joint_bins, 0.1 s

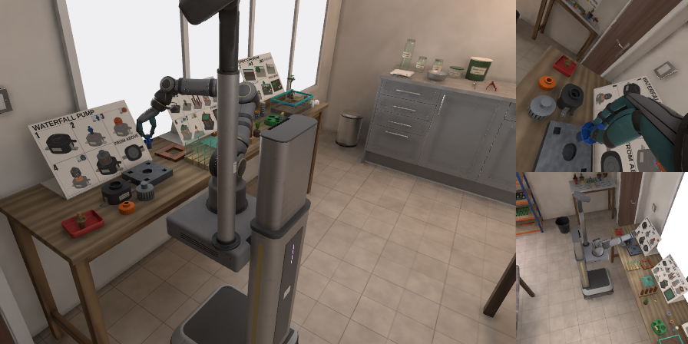R joints 80 49 92 100 -22 58 -50, 475 -18 213, 1 0 -100, 51 86 0, 6, tips 12 30 104, 18 48 105, 3 49 105. Torso joints 514. Base. Camera -546 783 770, 46 -74 -49, -83 -55 6

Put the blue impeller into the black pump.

119 127 124 131 128 121 132 0 128 128 128 128 128 128 128 128 128 128 128 128 128
